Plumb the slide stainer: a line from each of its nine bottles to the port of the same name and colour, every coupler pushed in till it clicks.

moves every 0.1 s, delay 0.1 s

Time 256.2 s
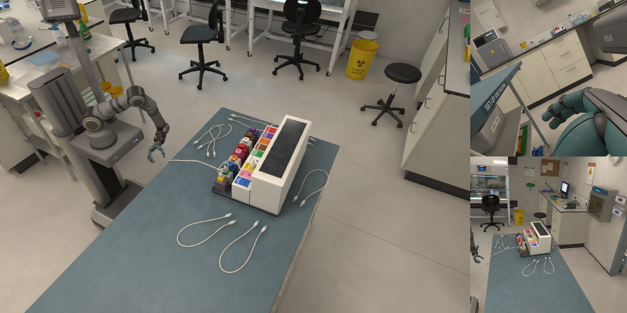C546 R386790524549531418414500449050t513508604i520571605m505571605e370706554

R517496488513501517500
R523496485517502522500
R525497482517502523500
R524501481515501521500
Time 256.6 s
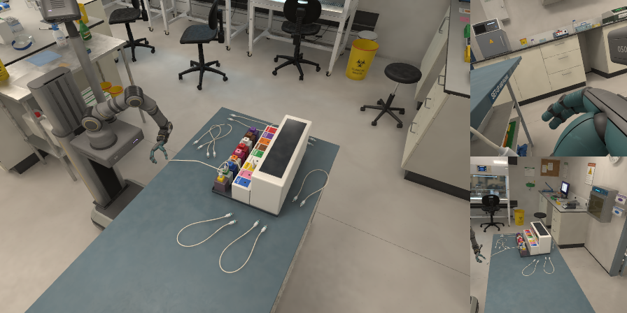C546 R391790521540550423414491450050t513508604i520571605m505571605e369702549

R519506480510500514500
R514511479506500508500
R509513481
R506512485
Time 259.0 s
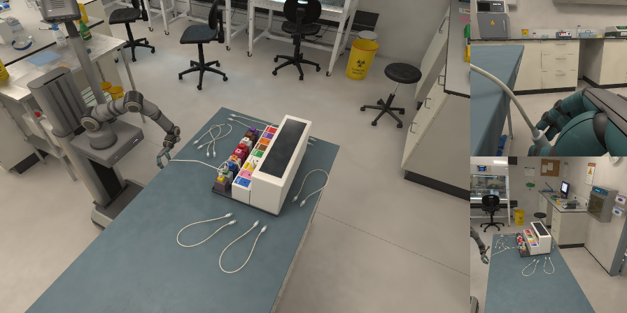C546 R398795513530565430415484449014t513526604i520552605m505552605e370704540

Rt500501500i500495500m500495500
Ri499499500m500499500
Rt500508498i499497499m500497499
Rt501515495i499495497m500495497
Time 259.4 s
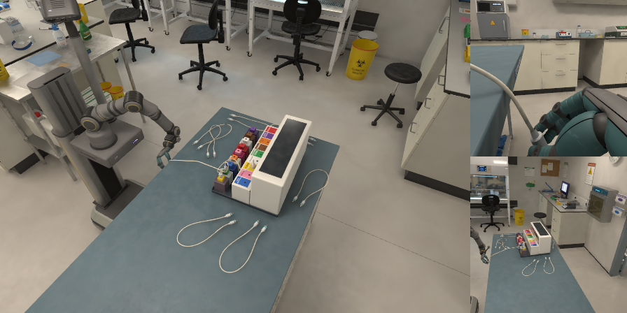C546 R398795513530565430415484449011t513525605i520549606m505549606e370704540

Rt502517494i499493497m499493496
Ri498492497m499492496
hold
hold
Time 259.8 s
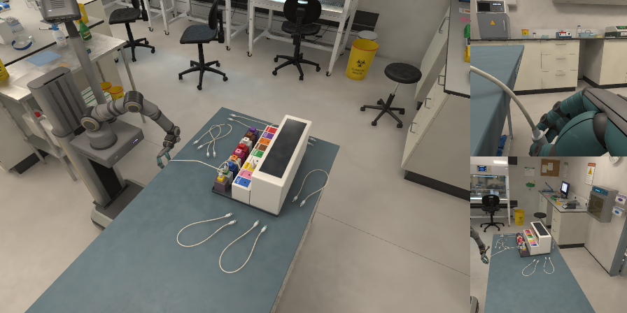C546 R398795513530565430415484449008t513528604i520549605m505549605e370704540

R500493500501499497500t501515495
R502486501503498492500
R504472503505495484500
R507461505508493477500
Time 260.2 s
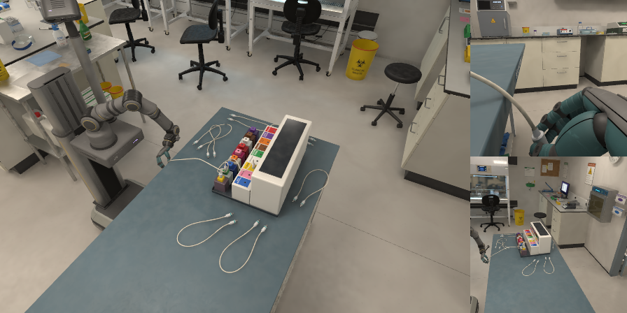C546 R399793513533565432415489448008t513528604i519549605m505549605e370702540

R509450507509491471500
R510445508510490467500
R511442507510490466500
R511441503508490468500
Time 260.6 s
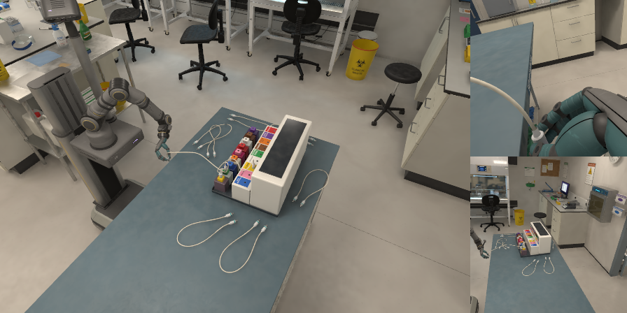C546 R403777516559557443422520440008t513528604i519549605m505549605e358685539

R511440494504493472500
R511438485499496477500
R511436473493501483500
R511435465489504488500
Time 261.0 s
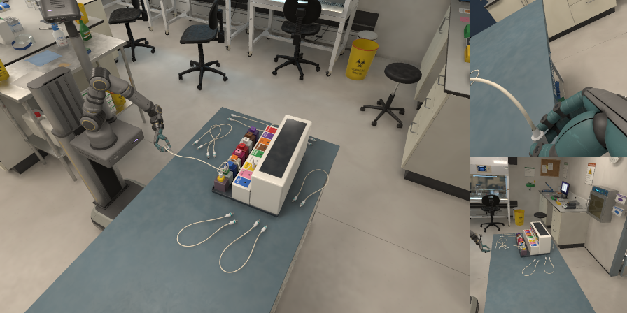C546 R407757514578538450437545436008t513528604i519549605m505549605e340672539

R510436460487506491500
R510440461487506492500
R507451467489505494500
R505465476492504496500
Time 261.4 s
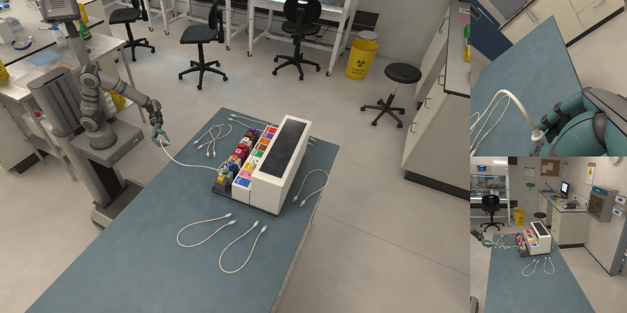C546 R410737502578522442438543434008t513528604i519549605m505549605e331668539

R503479486
hold
R501497497499500499500
hold
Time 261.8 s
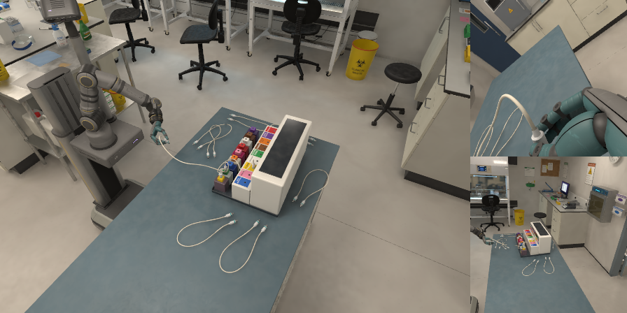C546 R411730498577517439438541433008t513528604i519549605m505549605e329667538

hold
R500500499
hold
B505506500
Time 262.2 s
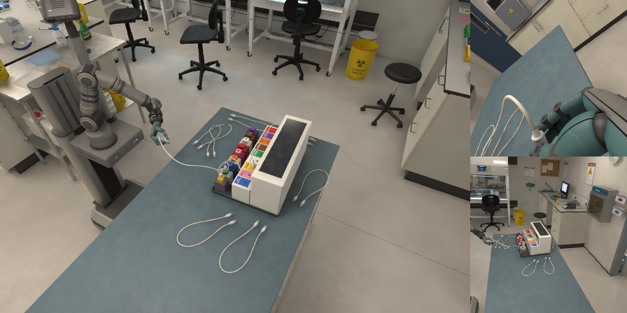C546 R411730497577516439438541433008t513528604i519549605m505549605e329667538

B514516500
B526529499
B534539499
B540546499
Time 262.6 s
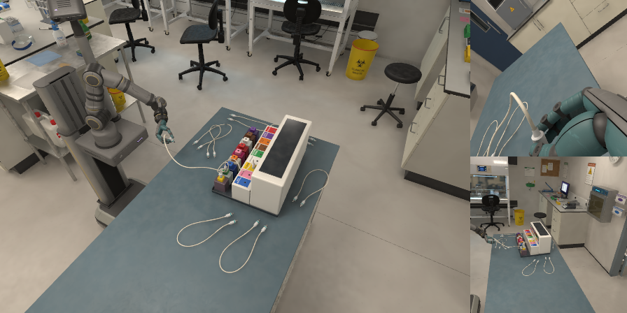C546 R420729500577516439438541433008t513528604i519549605m505549605e336668541

B541548499
B541547499
B536542499
B529534499
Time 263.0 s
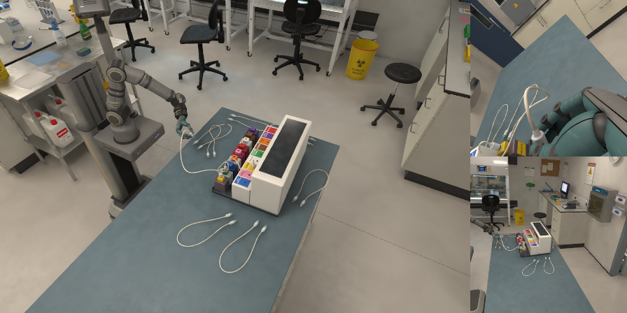C546 R444730509577516438438541433008t513528604i519549605m505549605e359667549

B519523500
Rt500515495i499492497 B509511500
hold
hold
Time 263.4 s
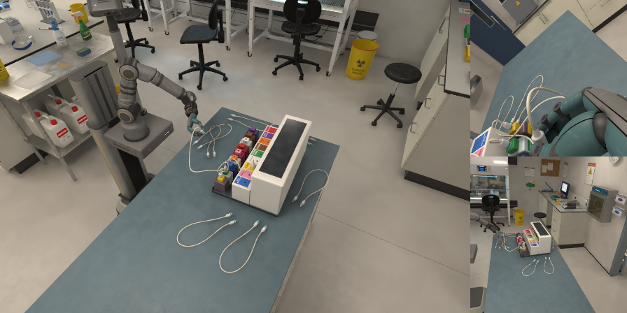C546 R454730513577517438438540433008t513528604i519549605m505549605e371667554

hold
hold
hold
hold
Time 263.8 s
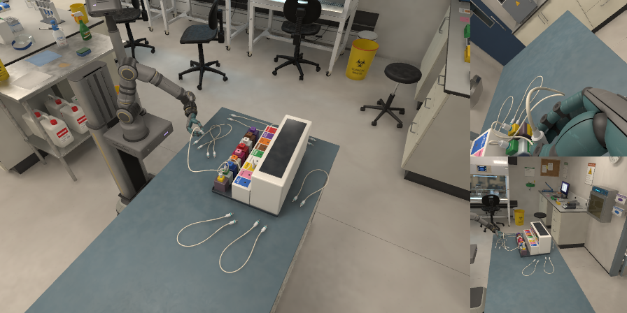C546 R453730512577516438438541433008t512528604i520548605m505549605e371667554

hold
hold
hold
hold
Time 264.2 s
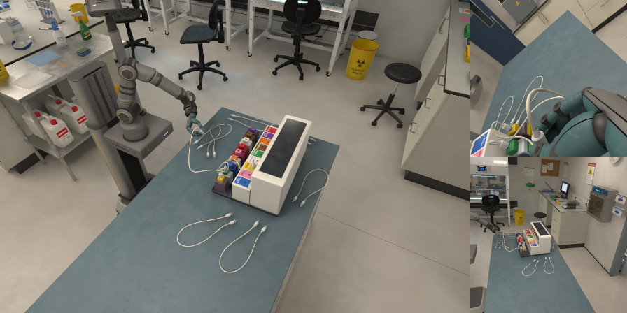C546 R453730512577516438438541433008t512528604i520548605m505549605e371667554

hold
R506497495500498501500
R515494489500496502500
R529489478501492504500
R541484469501489506500
R552479462501486508500
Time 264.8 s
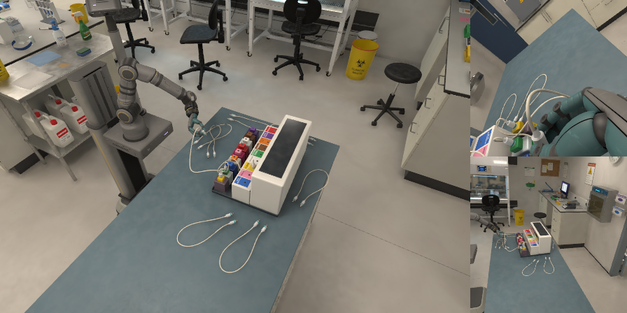C546 R457728510579518441439540431008t512528604i520548605m505549605e372668553

R558476458501484509500
R561476456501483510500
R562476457500483509500
R560478461499483509500
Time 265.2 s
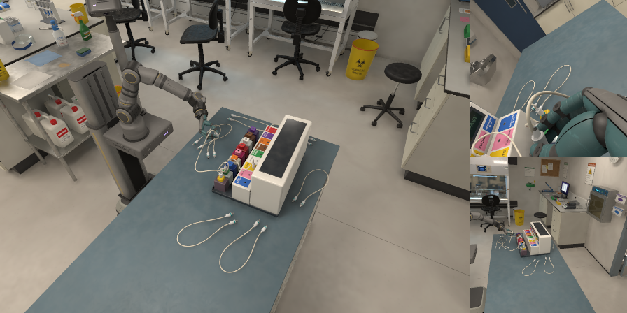C546 R474722498585527454447535423008t512528604i520548605m505549605e378670549

R560482468496484509500
R560489480492484510500
R562496492488484510500
R564503503484484510500
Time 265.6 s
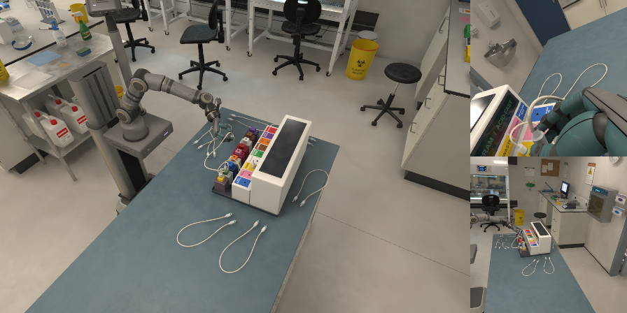C546 R494716488588535468458528414008t512528604i520548605m505549605e388677542

R564509510482485509500t502516495i499492497
R558517510483487508500
R550525508486490506500
R537532502491493504500
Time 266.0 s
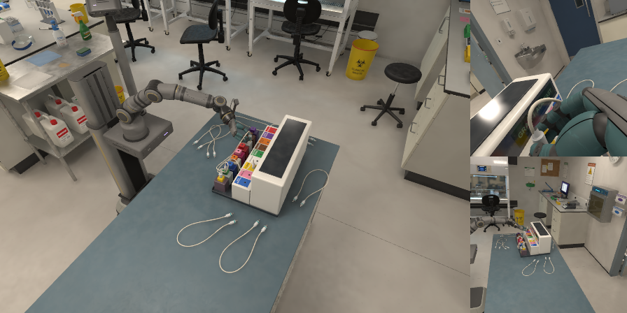C546 R514718489588540476471508405008t513528604i520548605m505549605e402691539

R527537498
R517536496
R511532496
R506524497
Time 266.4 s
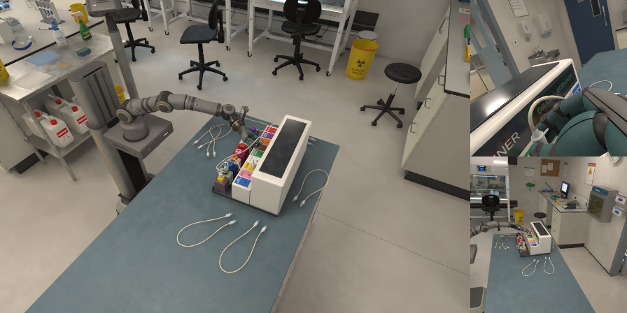C546 R524729490588542478476500403008t513528604i520548605m505549605e411706539

R504516498
hold
R500503499
hold
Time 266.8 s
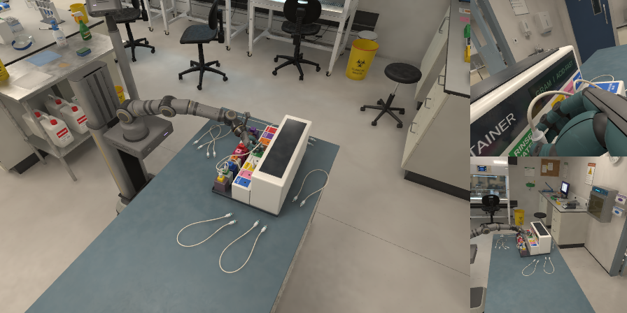C546 R526736489588541478476499403008t513528604i520548605m505549605e413711539

R499500499
hold
hold
hold
R499501500
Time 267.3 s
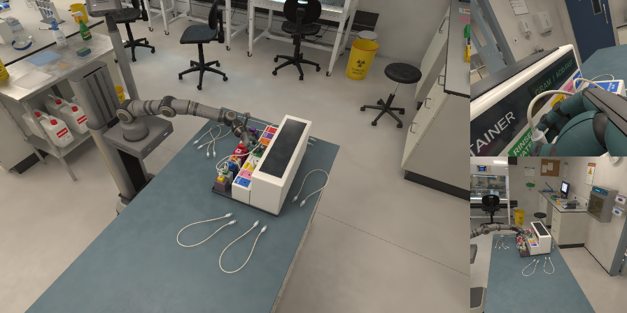C546 R526736489588541478476499403008t513528604i520548605m505549605e413711539

R499503499501500500500
R499505499
R499506499502500501500
R499507499502500501500
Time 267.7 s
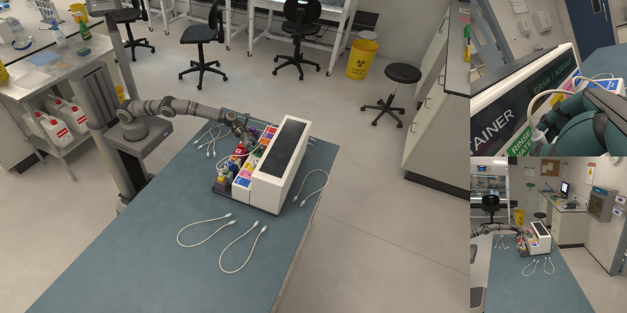C546 R526737489588542478476500403008t513528604i520548605m505549605e413711539

R499507500502500501500
R499507499
R499506500
R500507499
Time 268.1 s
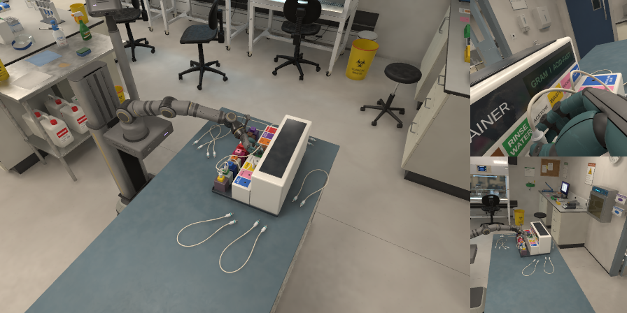C546 R526740489588543479476502403008t513528604i520548605m505549605e413712539

R500507499
R500506499
R499504500
hold
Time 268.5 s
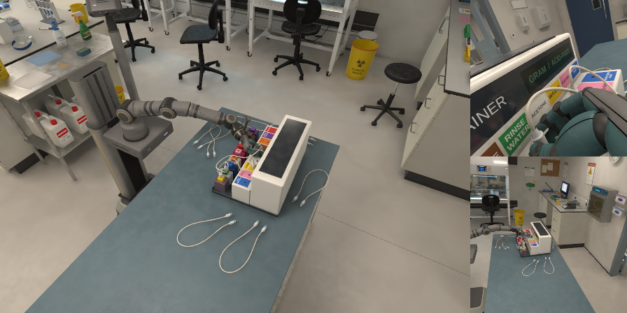C546 R526742489588543479476502403008t513528604i520548605m505549605e413713539

hold
R500500499
hold
hold
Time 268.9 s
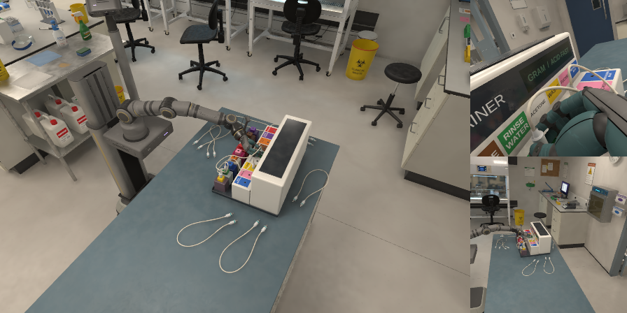C546 R526742489588543479476502403008t513528604i520548605m505549605e413713539

hold
Rt501509497i499495498m500496498
Rt500501500i500499500m500499500
Rt500499500i500501500m500501500
Rt500499500i500502500m500502500
Rt500499500i500503500m500502500
Rt500498500i500503500m500503500
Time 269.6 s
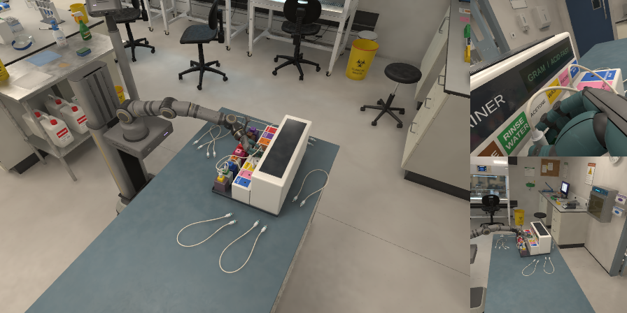C546 R526742489588543479476502403012t513525605i520550605m505550605e413713539

Rt500496500i500505500m500505500
Rt500497500
Rt500499500i500503500m500503500
hold
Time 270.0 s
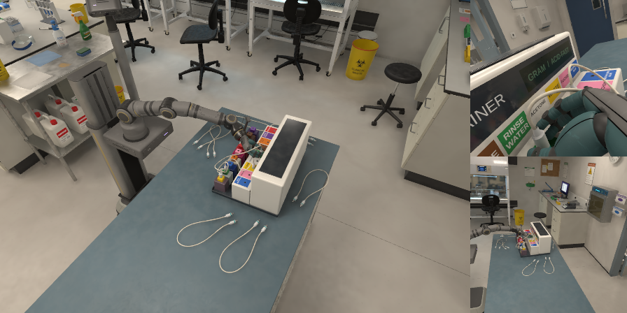C546 R526742489588543479476502403020t513522605i520554605m505555605e413713539

R499499500500500499500
R499497500499500496500
R499496501498500493500
R499495501496500490500
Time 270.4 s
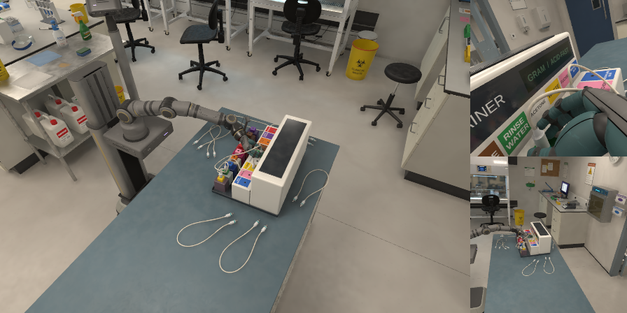C546 R526742489589541479476502403021t513522605i520556605m505556605e413713539

R498495501496500490500
hold
hold
hold
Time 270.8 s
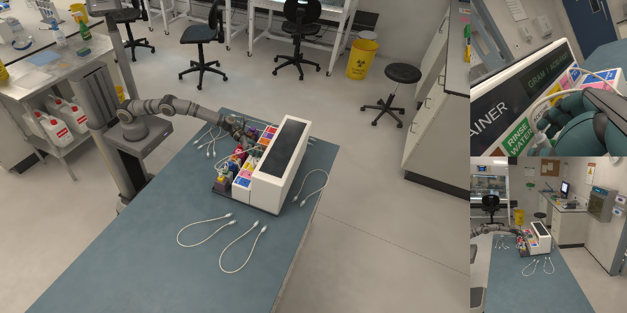C546 R526741490592532478476500403021t513522605i520556605m505556605e413710540

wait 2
Rt500506500i500495500m500495500
hold
Rt500506500i500495500m500495500
Rt500505500i500495500m500495500
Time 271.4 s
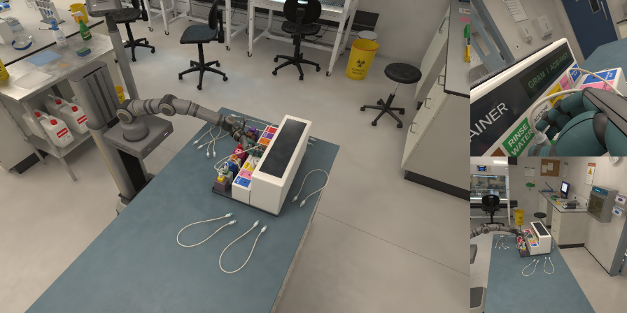C546 R526740490592531478476500403014t513526605i520552605m505553605e413710540

Rt500501500i500495500m501500500
Ri500495500
Ri499494500m500500499
Ri499494499
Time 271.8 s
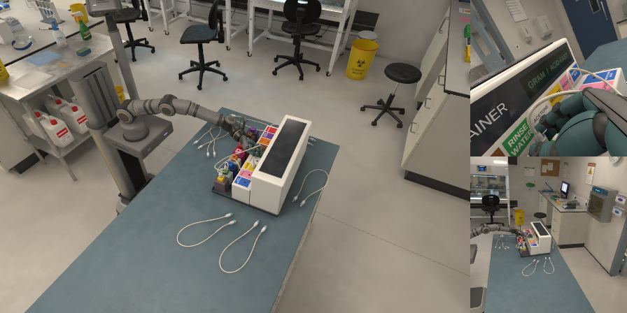C546 R526740490592531478476500403009t513528605i521547606m506552606e413710540

Ri499493499
Rt500505499i499495499m500498500
R500500499t501513496i498494498m500495498
Rt502518494i497492497m499493497
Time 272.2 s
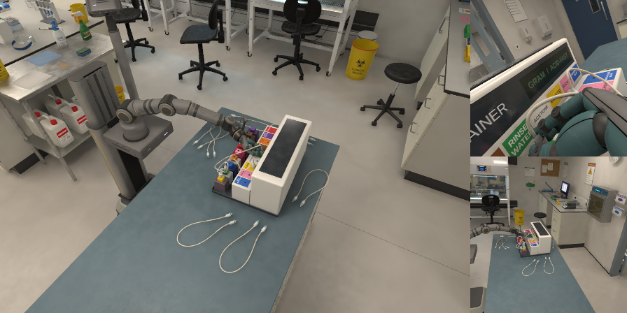C546 R526740490592531478476500403008t512527605i521543606m506552605e413710540

Rt502520493i497491496m499492497
Rt503523491i497490495m499491496
Rt503525490i497489495m500490496
Rt504528488i497488495m500489495
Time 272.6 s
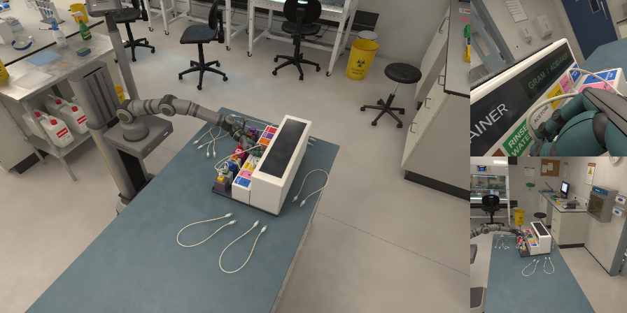C546 R526740489592531478476500403004t512528605i519541605m505549605e413710540

Rt504531486i497488494m499488494
Rt505533484i496487493m498487493
R500502499
R499504499
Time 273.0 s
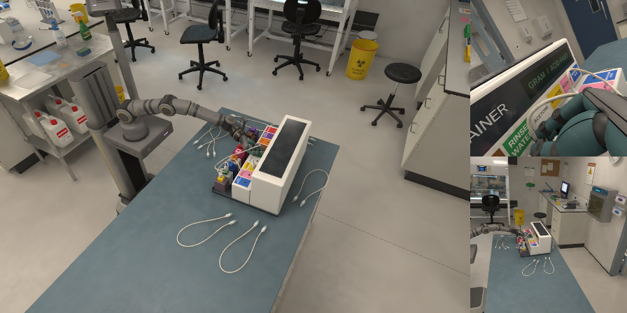C546 R526740489592531478476500403003t512529605i519540605m504549605e413710540

R499507500
R500509500
R500512500
R500514499
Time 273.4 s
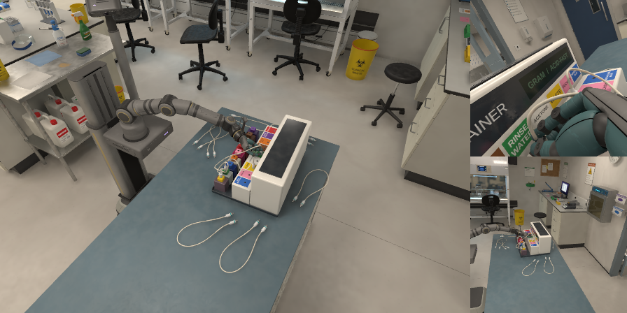C546 R526741489592531478476500403003t513529605i520540605m503549605e413711540

R500516499
R500518499
R501519499
hold
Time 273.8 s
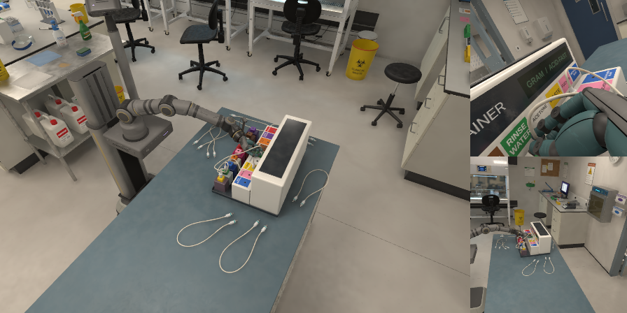C546 R525741490593530477476500403003t515530605i521541605m503549605e413711541

R501517499
hold
hold
R501508499t501528486i495487494m502488494
R500500499t499514494i498497498m502496498
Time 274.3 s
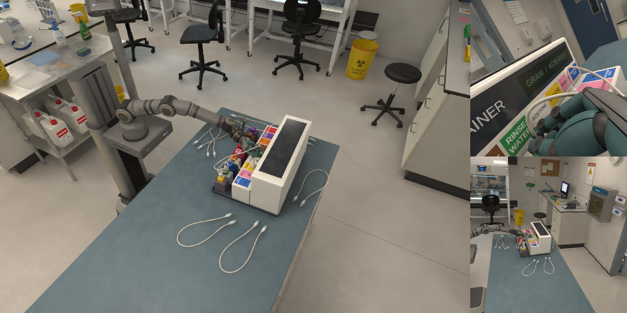C546 R525742490593529477476499403003t516530605i521542605m503549604e414712541

R500498499t497495499i500511500m501507500
Rt498487500i501517500m500511500
R499498498t498485500i500518500m500511501
R498498497t499489500i500519499
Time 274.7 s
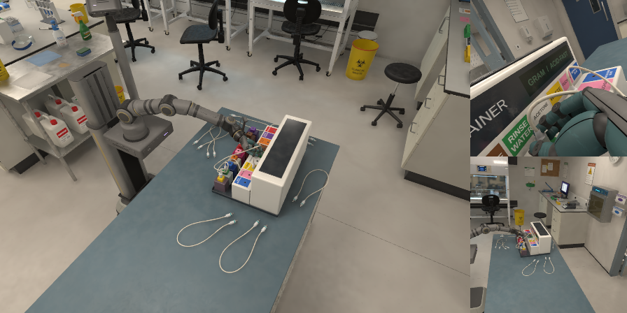C546 R526741490592531478477500403009t514529604i520546605m505554605e413710541

R495496500t500496500i498512498m500502500
R489494502i498508499
R479491504i499503500
R471489506
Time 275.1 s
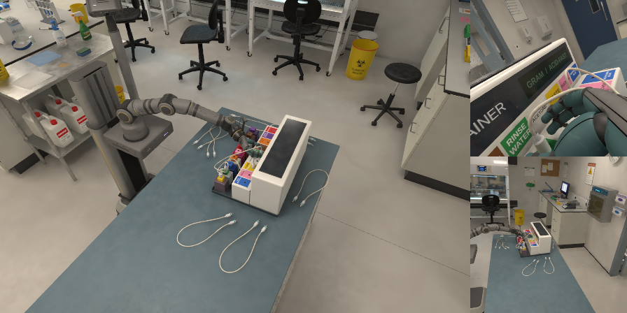C546 R525741490592531478476500403035t513517604i520567604m505562605e412708541

R469489506i500498500
R473491505i500497501
R483494503i500496501
Ri501496501
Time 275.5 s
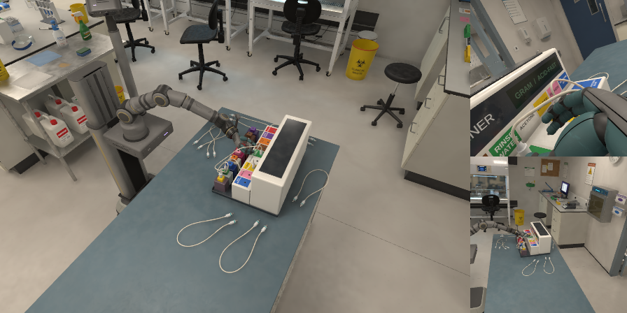C546 R516737492592531478477500403035t513517604i519567604m505562605e407696542

Ri501496500
Ri501497500
R499499499
hold
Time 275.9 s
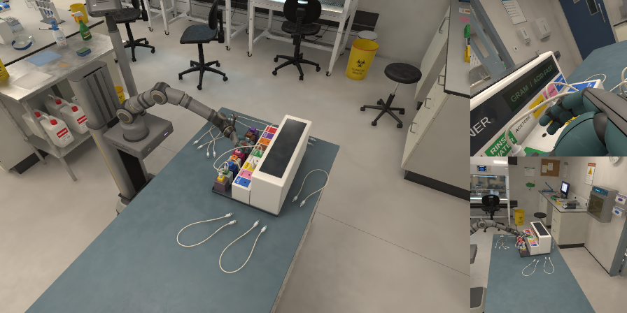C546 R514737493592531478477500403032t513517604i520561605m505562605e405694543

R496498501t500496500i500504500m500504500
R491497503500500501500i500505500
R481493508501500502500i500505500e487480509
R468489514501500503500i500504500
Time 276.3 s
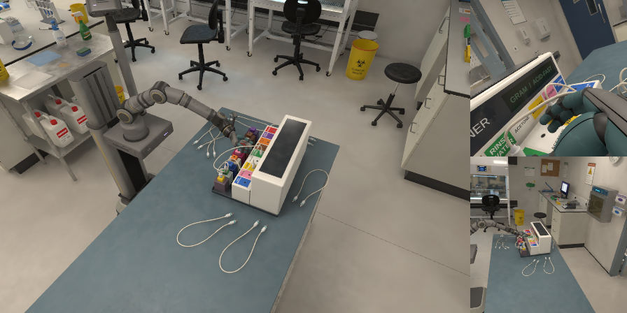C546 R513736493592532478477500403039t513514604i520565605m505565605e405693543

R457484520501500504500
R449482523501500505500
R445481525501500506500
R444481526502500507500i500499500
